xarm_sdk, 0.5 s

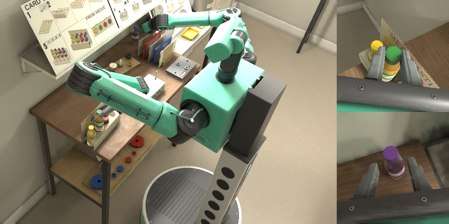R 776 -415 117, 76 -7 -65, -9 -100 0, 46. L 466 266 173, 46 68 -57, 83 -56 0, 24. Base. Camera -318 1137 1459, 32 -61 -73, -81 -57 13
right.set_servo_cartesian([776.2, -414.5, 117.5, 179.9, -49.7, -4.9])
right.set_gripper_position(356)
left.set_servo_cartesian([465.5, 266.2, 172.6, 179.5, -55.4, 56.3])
left.set_gripper_position(185)
base.move(0.0, 0.0, 0.0)

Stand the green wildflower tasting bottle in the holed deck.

right.set_servo_cartesian([802.1, -415.4, 109.8, 179.7, -49.6, -4.9])
left.set_servo_cartesian([469.2, 267.1, 114.5, 179.6, -55.3, 56.2])
left.set_gripper_position(3)
base.move(0.1, 0.1, 0.0)
